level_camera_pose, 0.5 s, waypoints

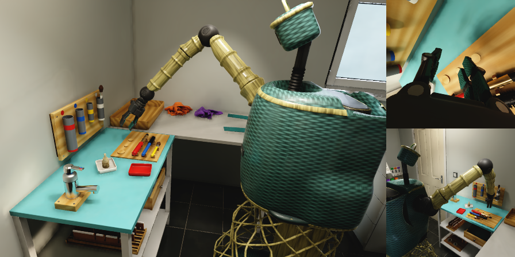R -368 601 1363, -53 84 -14, 77 54 32, 49. Base. Camera 731, 3 40 91, 100 -7 0
R408650591447584486577554532049 B500500500

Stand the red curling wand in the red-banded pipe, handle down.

R428656599482578440598517494050
